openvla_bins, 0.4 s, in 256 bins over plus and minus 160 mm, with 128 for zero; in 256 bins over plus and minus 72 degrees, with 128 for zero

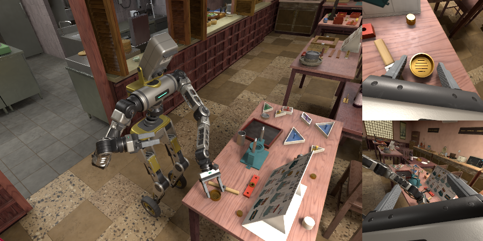R -118 76 929, 95 -18 26, 29 18 -94, 110. L 178 377 1113, 32 94 -13, -92 28 -27, 72. Base. Camera 1009, -6 -80 -60

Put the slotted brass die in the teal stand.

128 128 128 128 128 128 255 129 132 129 128 128 128 167 128 128 128
